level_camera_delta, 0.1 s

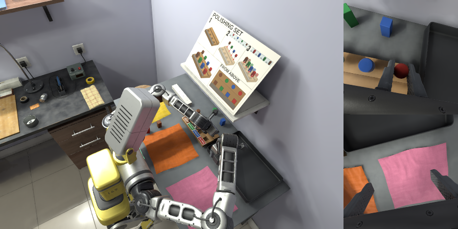R 217 913 432, 0 100 0, 48 0 -88, 110. L 251 1030 711, 53 80 29, 49 0 -87, 24. Base. Camera 1881, 0 78 63, 100 1 0

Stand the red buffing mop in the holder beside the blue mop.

R500500500 L500508500500500500497 B500500500
